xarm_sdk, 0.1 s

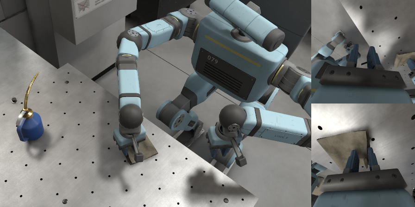R 755 -28 900, 0 0 -100, 93 -37 0, 26. L 603 222 975, 0 0 -100, 74 -67 0, 26. Camera 1237 358 1864, -55 -35 -76, -63 77 10
right.set_servo_cartesian([754.6, -27.7, 900.1, 179.9, -0.3, 68.4])
right.set_gripper_position(236)
left.set_servo_cartesian([602.6, 222.4, 975.4, -179.8, -0.1, 47.6])
left.set_gripper_position(232)

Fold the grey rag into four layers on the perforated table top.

right.set_servo_cartesian([755.5, -28.4, 912.3, 179.8, -0.2, 63.3])
left.set_servo_cartesian([602.1, 222.7, 976.0, -179.9, -0.1, 47.6])
